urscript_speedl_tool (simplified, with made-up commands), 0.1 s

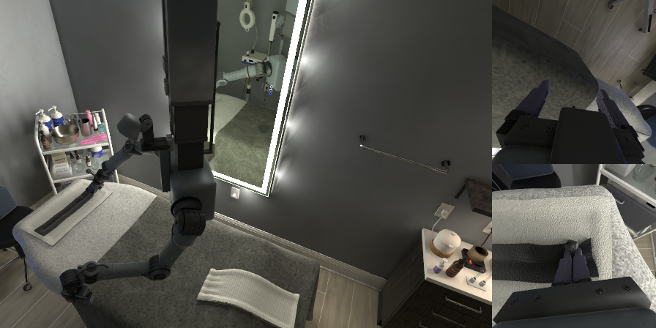R -884 1559 1527, -58 81 11, 19 0 98, 7. L -607 1458 723, -9 99 11, -99 -10 10, 94. Base. Camera 1613, 7 62 78, 99 -11 0

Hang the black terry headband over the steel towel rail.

right: speedl(in_tool([0.039, -0.032, -0.051, 0.00, 0.00, 0.00]), a=5)
right: rq_move(242)
left: speedl(in_tool([0.000, 0.000, 0.000, 0.00, 0.00, 0.00]), a=5)
left: rq_move(0)
set_base([0.000, 0.000, 0.00])
